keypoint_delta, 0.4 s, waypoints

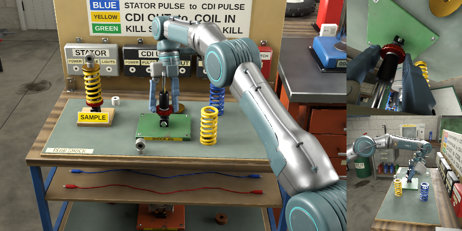R -1 687 1175, 8 91 -41, 98 1 20, 54. Base. Camera 777, 0 52 85, 100 0 0

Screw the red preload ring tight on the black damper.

R532500472444501565406500465 B500500500
